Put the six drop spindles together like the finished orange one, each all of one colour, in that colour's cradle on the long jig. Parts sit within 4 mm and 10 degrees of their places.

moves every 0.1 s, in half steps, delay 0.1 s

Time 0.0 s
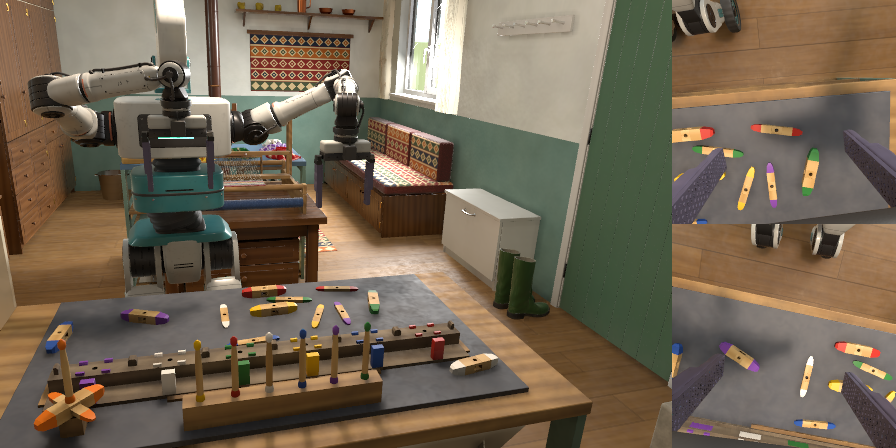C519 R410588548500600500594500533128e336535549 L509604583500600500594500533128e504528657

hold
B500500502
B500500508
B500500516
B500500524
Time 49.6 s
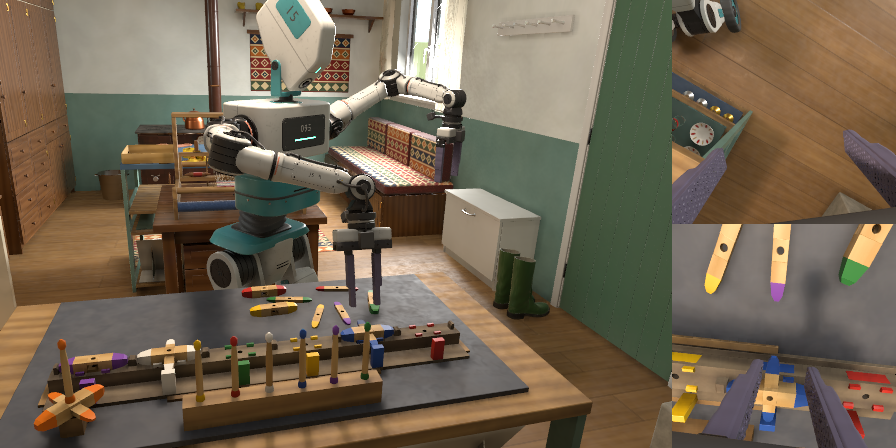C519 R524643512507596472597499522046e446560526 L599604679500600500557500582128e551528737

R523512616525518505500
R523512616526518503500
R522518605524516502500
R519524584520514501500e530516514
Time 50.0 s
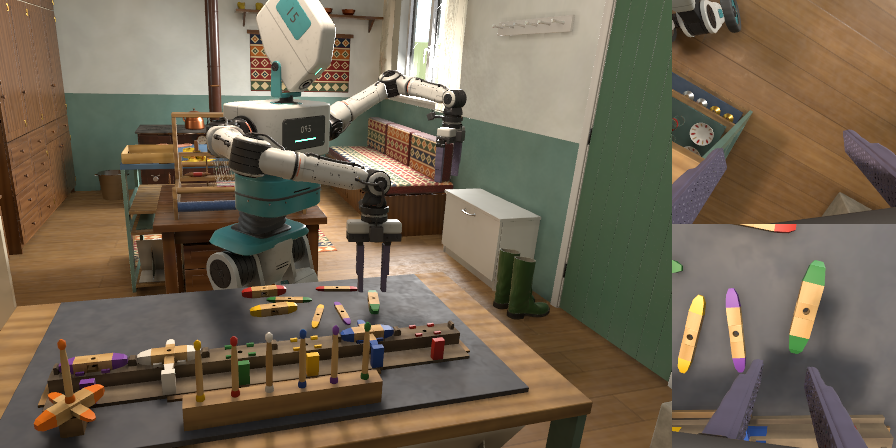C519 R529645537501599489600500509046e457563529 L599604679500600500557500582128e551529737

R512530554513510500500
R504532527506504499500
R501526508
R500512500
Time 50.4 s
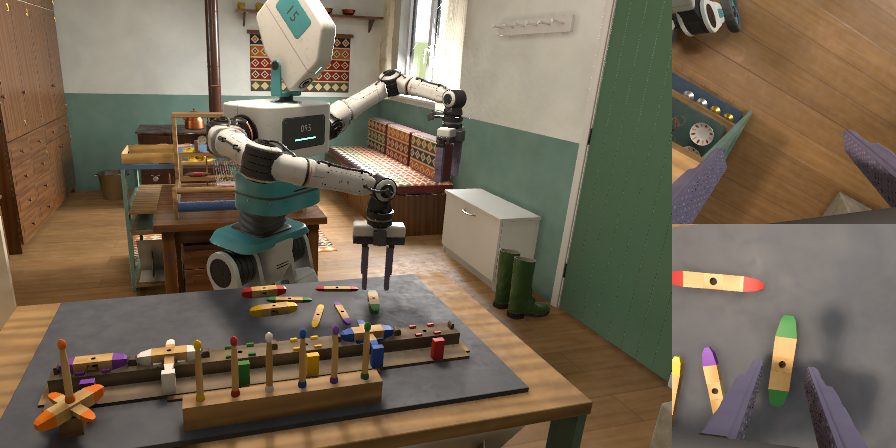C519 R532652551500600499600500501046e462567532 L599604679500600500557500582128e551529737

R501502498501500498500
hold
R500500500
R498508499
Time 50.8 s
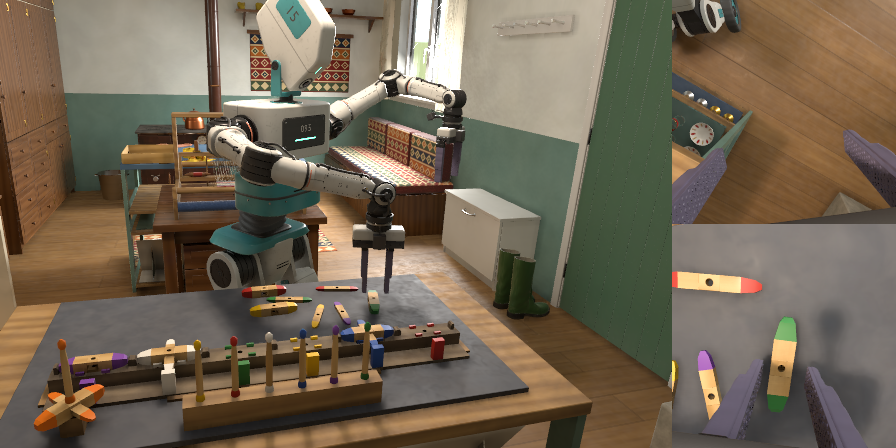C519 R532653550500600500600500501046e461567532 L599604679500600500557500582128e551529737

R497522497500498500500
R497532497
R498534499
R500526500
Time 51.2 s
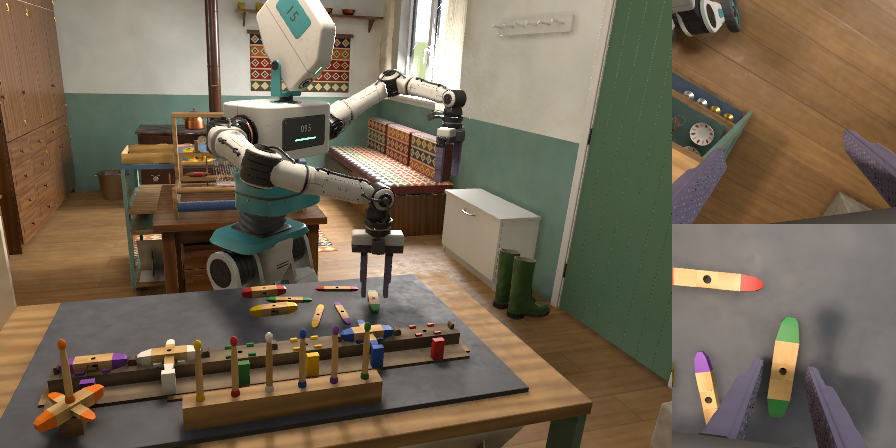C519 R531658550500600500600500502046e461570532 L599604679500600500557500582128e551529737

R500512500
hold
hold
R498500499500500500460
R498500499500500500460
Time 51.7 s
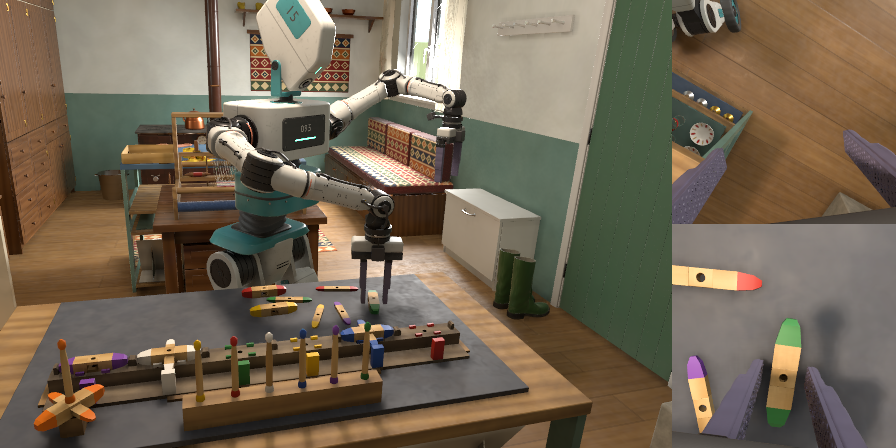C519 R531661550500600500600500502046e461571532 L599604679500600500557500582128e551529737

R500500500500500500460
R500500500500500500460
R500500500500500500474
hold
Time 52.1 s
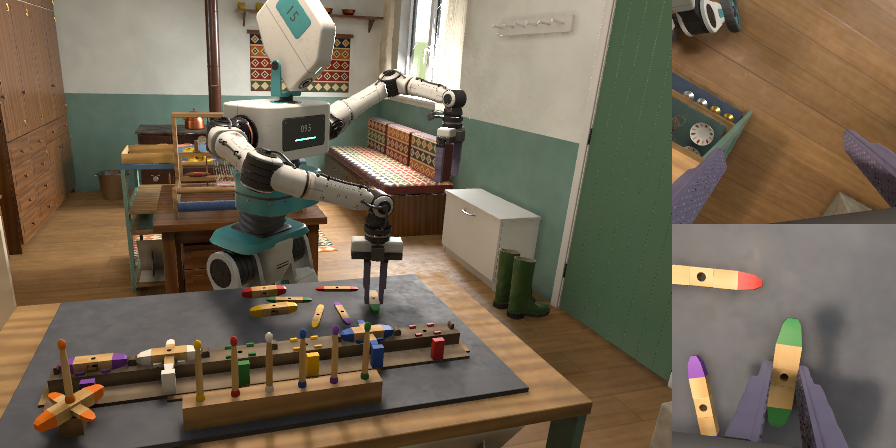C519 R531661550500600500600500502026e461571532 L599604679500600500557500582128e551529737

R500492500
R500476500
R497456497500502500500
R490438494500504500500e489464491
R473440480502512501500
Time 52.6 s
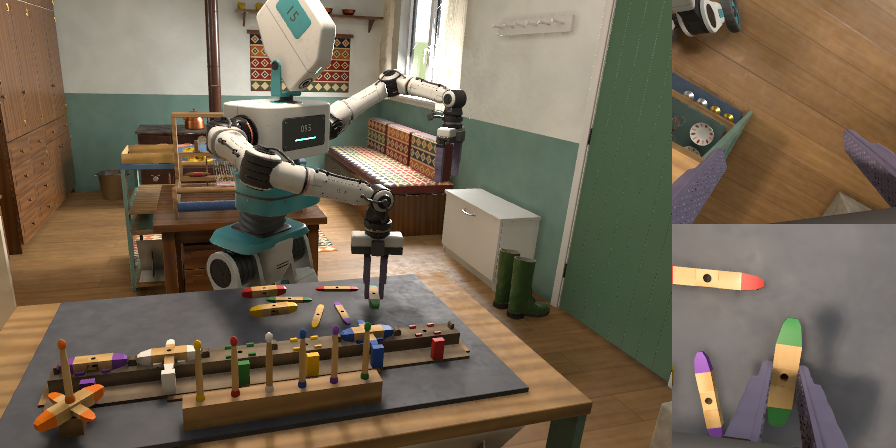C519 R531654550501600500600499501026e459567531 L599604679500600500557500582128e552528737

R448462459502524501500
R424482441502534501500
R412490431500540500500
R405494426499542502500e400490476 Le498500499
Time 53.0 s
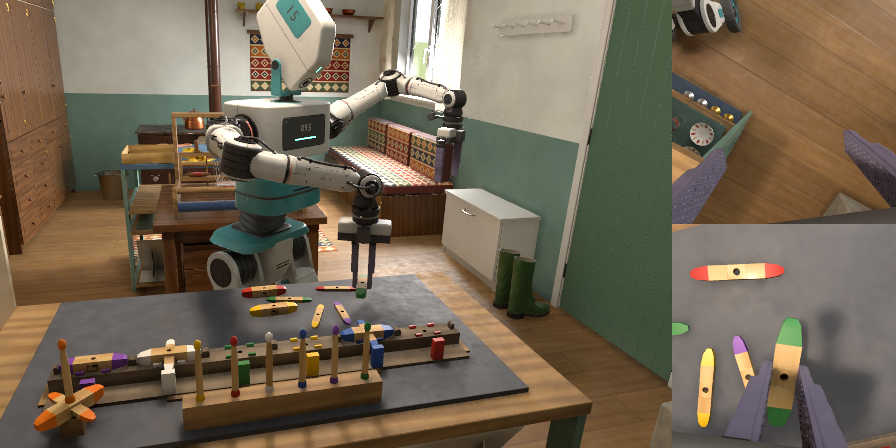C519 R518646540501600500598499481026e442564524 L599604679500600500557500582128e552528737

R402496424500542503500e401490485
R404496425502544501500e400498492
R404496425500544500500e402502499
R402496424499542502500e408500507
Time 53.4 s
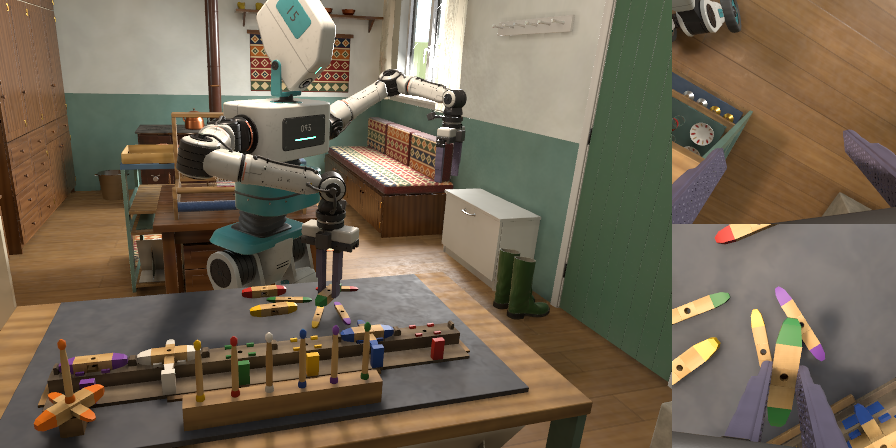C519 R499645525501600500589500453026e425562522 L599604679500600500557500582128e551528737

R402496424500542503500e414498512
R402496424499544502500
R404494425499544502500
R404496425500542500500
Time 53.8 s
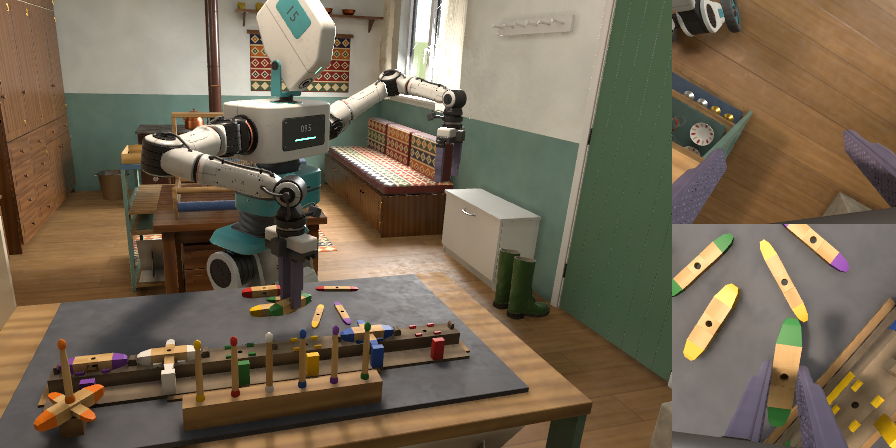C519 R478644508500600500568500427026e405563525 L599604679500600500557500582128e551528737

R405496423500542500500
R408496429499542502500
R417496434499538502500
R436498449499528502500
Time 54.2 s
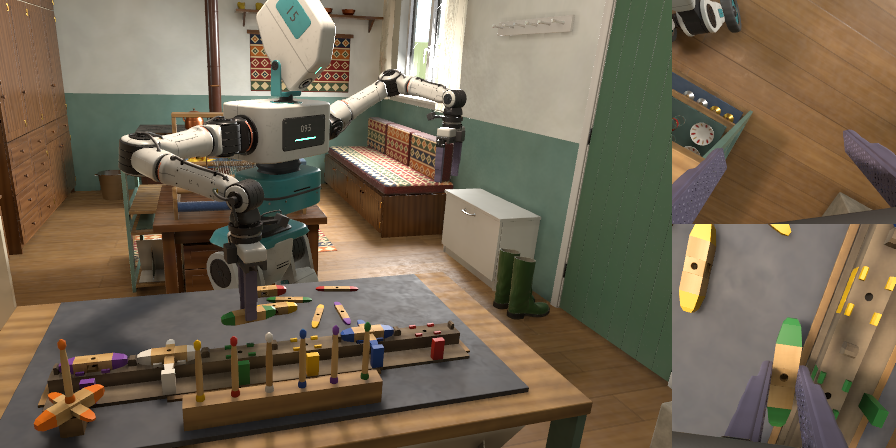C519 R454643490500600500538500408026e390564530 L599604679500600500557500582128e551528737

R460502469499516502500
R482504485499508502500
hold
hold
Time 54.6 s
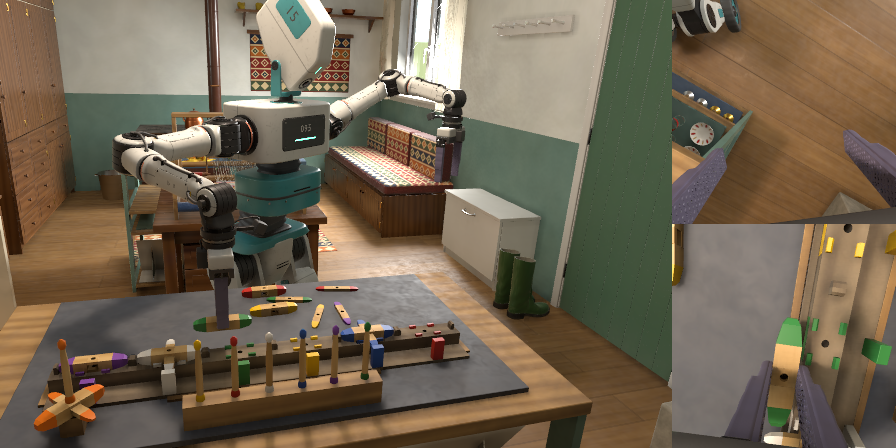C519 R447643484500600500527500404026e389564531 L599604679500600500557500582128e551528737

hold
hold
hold
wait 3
R512502492
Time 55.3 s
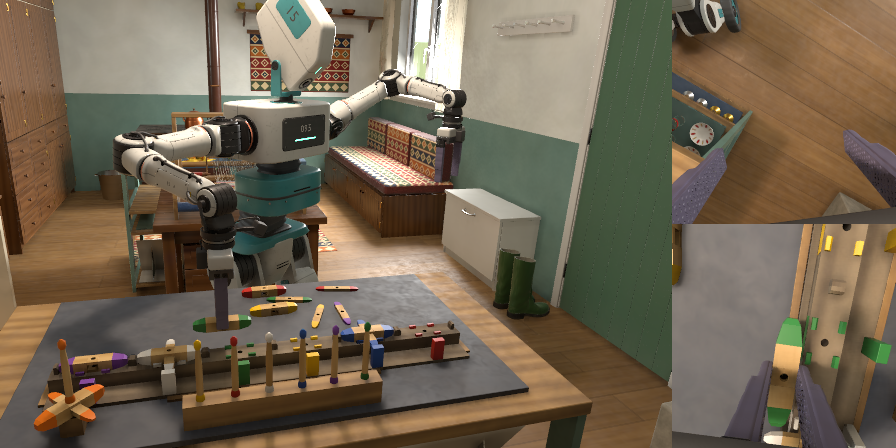C519 R447643484500600500527500404026e389564531 L599604679500600500557500582128e551528737

R525504479
R539506465
R550512459e566496474
R541522467e558498478
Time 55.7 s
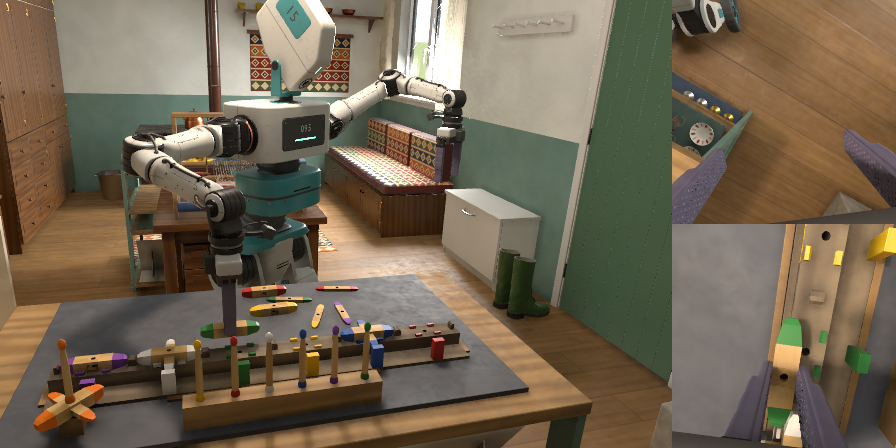C519 R453645479500600500527500404026e395564528 L599604679500600500557500582128e551528737

R524530478
R508528491
R501522498
R500512500
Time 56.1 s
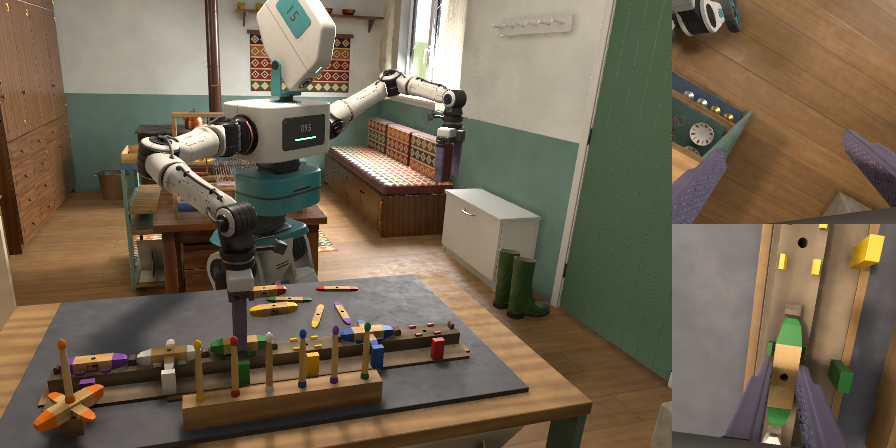C519 R458650475500600500527500404026e405565525 L599604679500600500557500582128e551528737

hold
hold
R500500500501500498520
hold
hold
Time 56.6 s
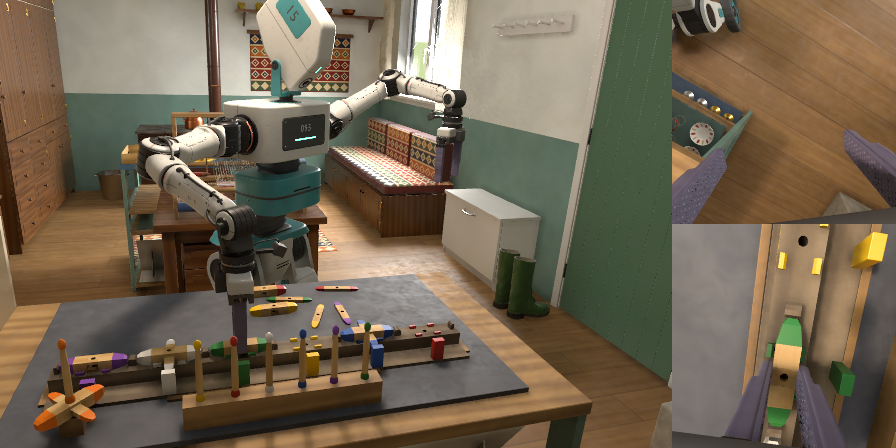C519 R458651475500600500527500404026e405565525 L599604679500600500557500582128e551528737

hold
R500498500
R500484500
R500470503
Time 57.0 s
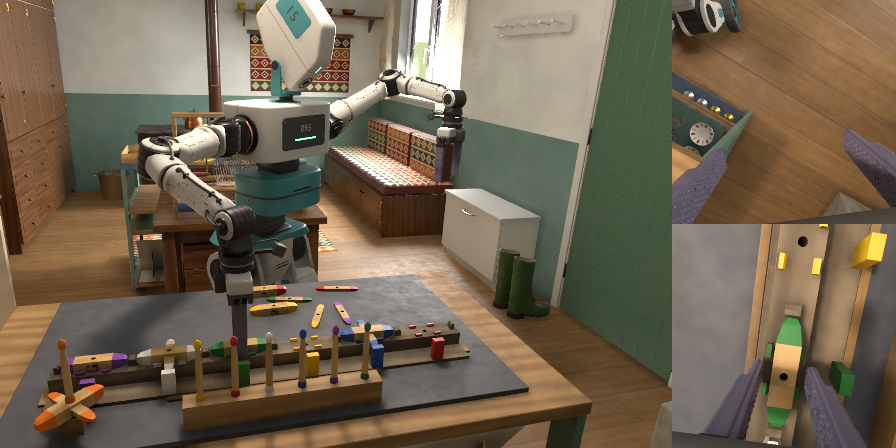C519 R458651475500600500527500404046e405565525 L599604679500600500557500582128e551528737

R502458510
R504456524501500498500
R508474553502500494500
R514494582502498491500
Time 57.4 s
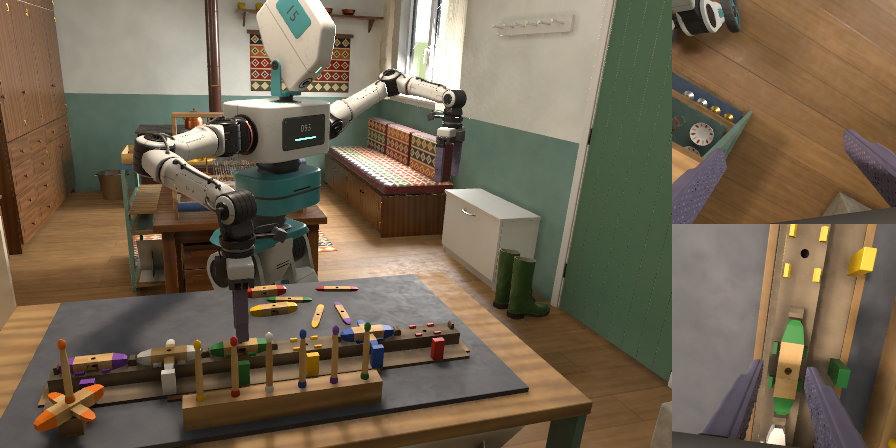C519 R458642479502600500527500404046e399563527 L599604679500600500557500582128e551528737

R518506603503498490500
R520510613505496488500
R521510619506496487500
R521510622506498487500
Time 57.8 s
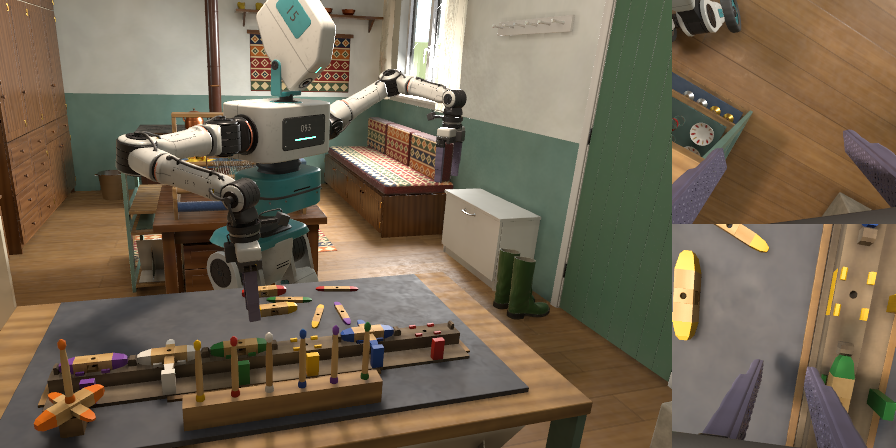C519 R462643498509600502529499404046e390564530 L599604679500600500557500582128e551528737

R521510622507498488500
R520512616506496490500
R517518598505496491500
R512526573505498491500
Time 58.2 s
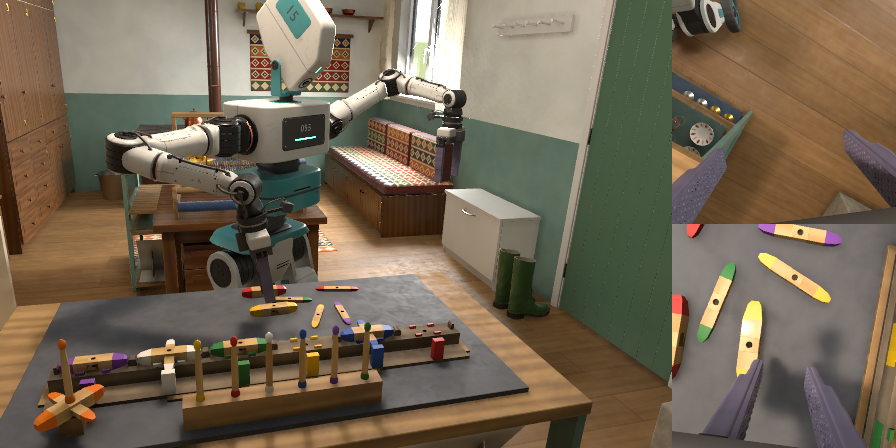C519 R467645524517598505531499405046e383564535 L599604679500600500557500582128e551528737

R507532542
R503530515
R502518504
hold
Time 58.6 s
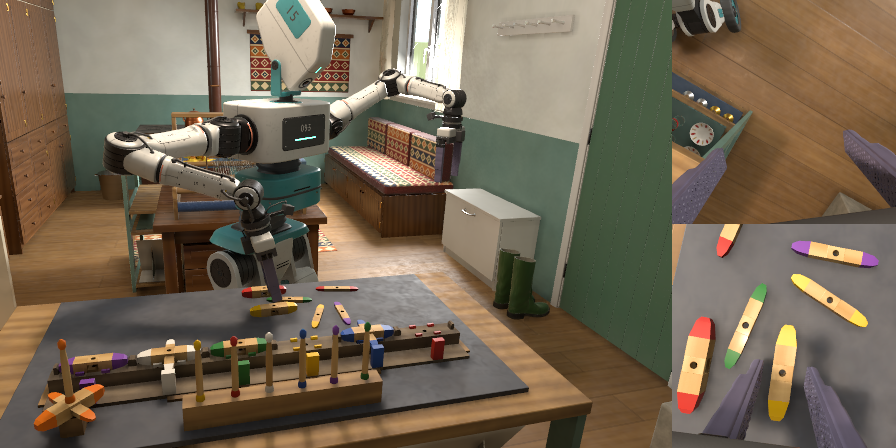C519 R468652535521597507532500405046e382564535 L599604679500600500557500582128e551528737

R500500500
hold
R500504500
R498516499
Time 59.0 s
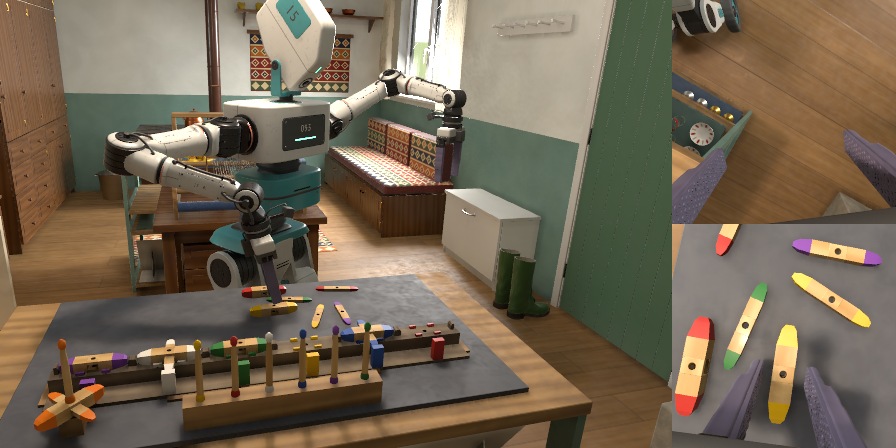C519 R468653535521597507532500405046e382564535 L599604679500600500557500582128e551528737

R495528496
R497534497
R498532499
R500518500
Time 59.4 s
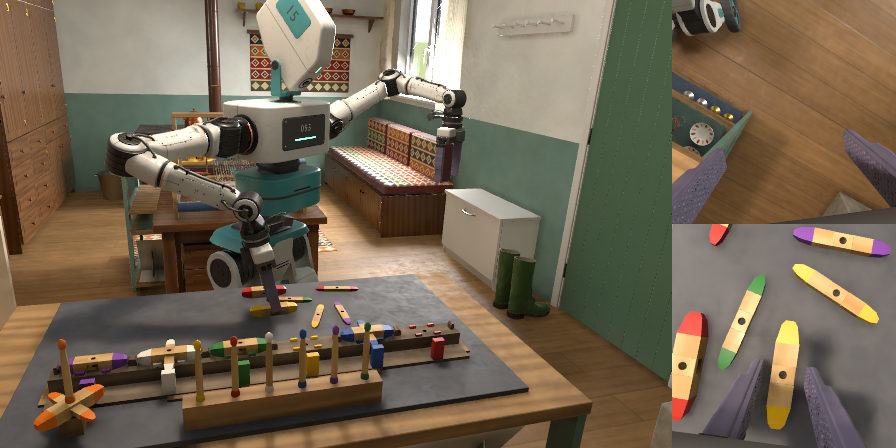C519 R468658534521597507532500405046e384565534 L599604679500600500557500582128e551528737

hold
R500500500
hold
R500500500500500500460
R500500500500500500460
R500500500500500500460
hold
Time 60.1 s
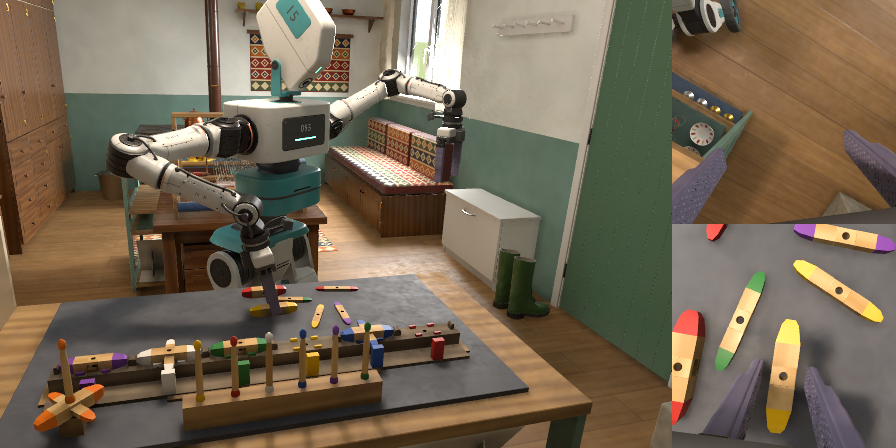C519 R468660534521597507532500405040e384565534 L599604679500600500557500582128e551528737

R500500500500500500471
hold
R500496500
R500482500
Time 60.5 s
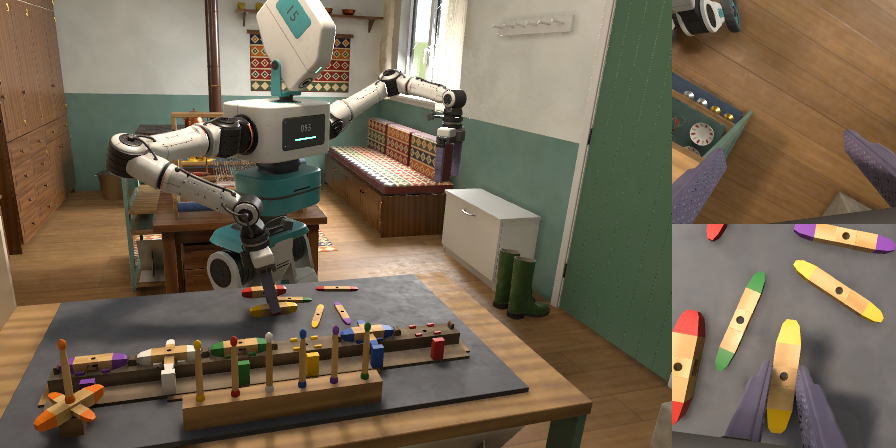C519 R468660534521597507532500405026e384565534 L599604679500600500557500582128e551528737

R501466498
R503446490
R505434475
R513446443500502500500
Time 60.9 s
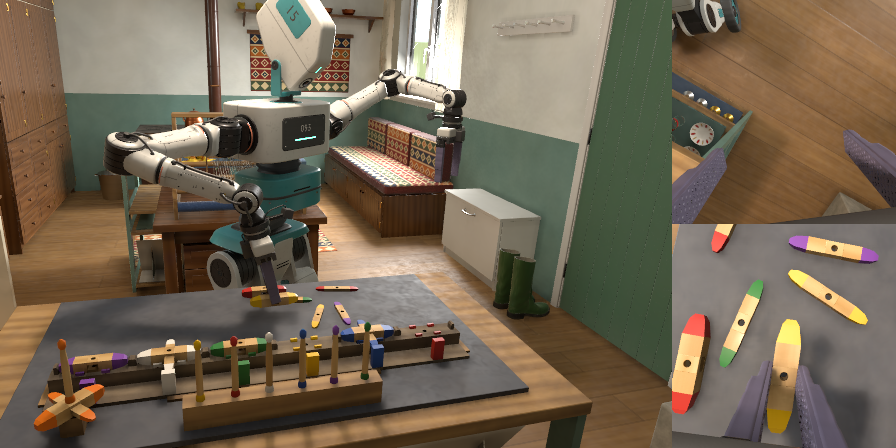C519 R468651533521597507532500405026e382564535 L599604679500600500557500582128e551528737

R522470411
R527484390500504500500
R530486379500506500500
R528488385
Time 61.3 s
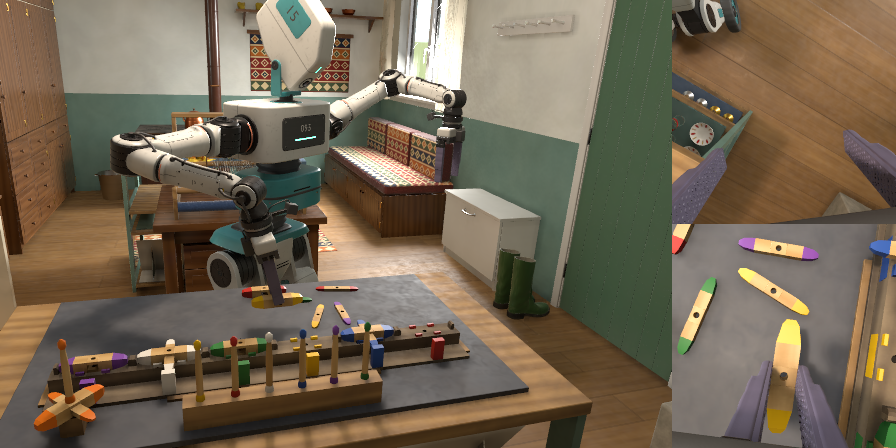C519 R473644513521597508530501404026e387564532 L599604679500600500557500582128e551528737

R524492400497504500500
R517498430
R508502462
R503502484
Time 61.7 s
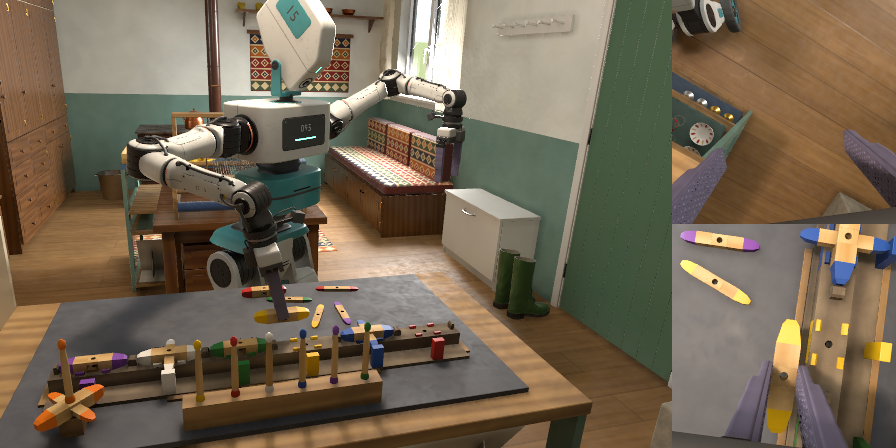C519 R477642494521597507528501404026e398565527 L599604679500600500557500582128e551528737

hold
hold
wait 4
R498500499
hold
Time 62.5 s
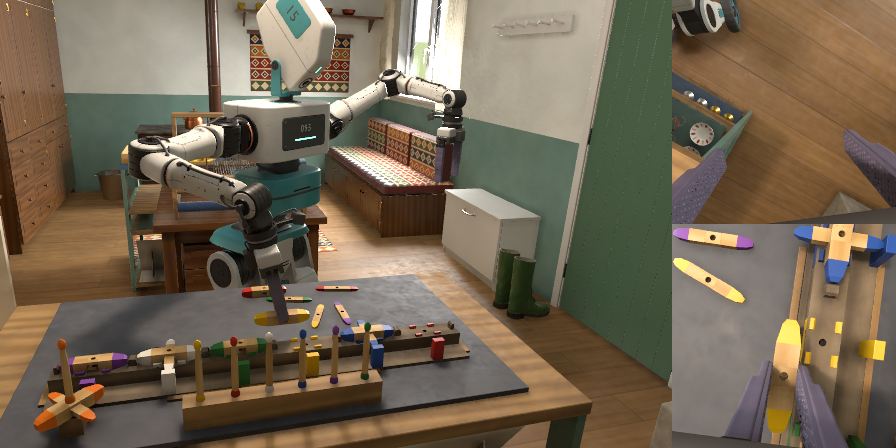C519 R478643493521597506527500404026e399566527 L599604679500600500557500582128e551528737

hold
hold
R514502493e516494493
R530504483
R548506470
